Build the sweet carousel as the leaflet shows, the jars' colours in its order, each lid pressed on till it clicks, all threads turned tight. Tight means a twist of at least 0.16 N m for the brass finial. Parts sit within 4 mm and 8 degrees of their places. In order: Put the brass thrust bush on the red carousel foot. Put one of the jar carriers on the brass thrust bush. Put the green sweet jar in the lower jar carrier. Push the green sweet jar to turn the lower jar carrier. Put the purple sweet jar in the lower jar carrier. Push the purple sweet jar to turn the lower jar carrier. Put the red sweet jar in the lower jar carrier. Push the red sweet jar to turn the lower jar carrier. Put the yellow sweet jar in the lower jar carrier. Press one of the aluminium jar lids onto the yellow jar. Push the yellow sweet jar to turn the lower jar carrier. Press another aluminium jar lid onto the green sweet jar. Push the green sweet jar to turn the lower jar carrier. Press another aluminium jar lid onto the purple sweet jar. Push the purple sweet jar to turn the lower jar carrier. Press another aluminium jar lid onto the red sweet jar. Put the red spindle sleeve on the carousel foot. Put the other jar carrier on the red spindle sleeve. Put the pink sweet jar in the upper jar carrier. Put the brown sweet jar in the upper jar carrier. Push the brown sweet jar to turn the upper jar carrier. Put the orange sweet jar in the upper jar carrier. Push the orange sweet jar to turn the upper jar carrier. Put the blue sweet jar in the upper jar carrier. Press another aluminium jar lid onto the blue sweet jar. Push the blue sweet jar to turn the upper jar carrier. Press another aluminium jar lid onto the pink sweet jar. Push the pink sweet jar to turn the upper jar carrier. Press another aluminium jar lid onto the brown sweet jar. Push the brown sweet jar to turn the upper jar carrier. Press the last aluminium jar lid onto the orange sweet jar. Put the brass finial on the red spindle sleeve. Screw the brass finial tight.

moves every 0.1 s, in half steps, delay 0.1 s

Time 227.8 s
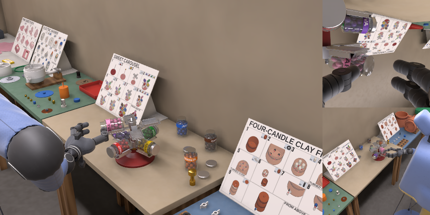C525 R425682607524502597403500524052t500462676i515537678m485536678e427612443

R484498565
R489498547
R494496529
R497496511
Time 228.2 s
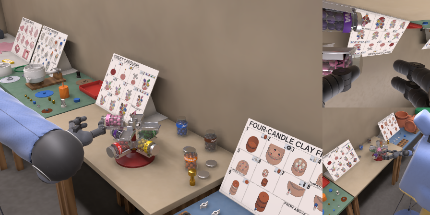C525 R421682621524502597403500524052t500462676i515537678m485536678e434620455

hold
hold
hold
hold
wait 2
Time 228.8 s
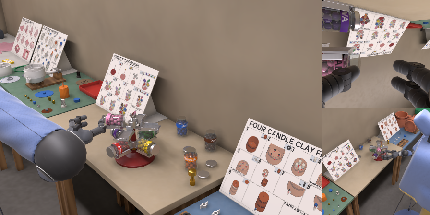C525 R421682622524502597403500524052t500462676i515537678m485536678e435621455

R504486486
R516474470498500499500
R538458459496500499500
R561446459492502502500
